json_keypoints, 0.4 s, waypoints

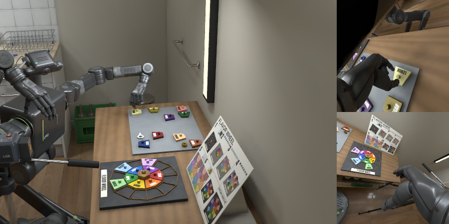R 265 -272 395, -1 1 -100, 100 0 -1, 96, tips 15 -12 123, 21 106 124, 4 106 125, -13 107 122, -28 104 102. L 318 570 65, -1 0 -100, 27 96 -1, 16, tips 15 -25 125, 15 -69 125, 6 -43 74, -10 -40 66, -22 -39 59. Base. Camera 1082 -1360 997, -26 87 -43, 96 28 -1
{"right": {"points": [265.6, -273.0, 514.6, 206.8, -272.5, 394.9, 322.8, -272.3, 394.2], "thumb": [15.0, -12.0, 123.1], "index": [21.1, 105.7, 124.2], "middle": [4.0, 106.3, 125.3], "ring": [-12.5, 106.7, 121.6], "little": [-28.2, 104.4, 102.2]}, "left": {"points": [318.4, 570.0, 184.8, 322.4, 586.8, 64.7, 312.6, 552.2, 64.9], "thumb": [15.1, -25.1, 124.5], "index": [15.4, -68.9, 125.0], "middle": [6.2, -43.3, 73.8], "ring": [-9.8, -40.0, 65.8], "little": [-21.7, -39.2, 59.1]}, "base": [0.0, 0.0, 0.000]}

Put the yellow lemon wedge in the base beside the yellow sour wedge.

{"right": {"points": [265.7, -273.0, 514.5, 206.9, -272.5, 394.9, 322.9, -272.3, 394.2], "thumb": [14.9, -12.0, 123.1]}, "left": {"points": [320.1, 568.3, 184.6, 324.1, 585.2, 64.5, 314.2, 550.3, 64.7], "thumb": [15.2, -25.2, 124.8], "index": [15.7, -68.4, 125.8], "middle": [6.1, -43.5, 74.1], "little": [-21.4, -39.3, 58.9]}, "base": [-0.1, 0.0, 0.000]}
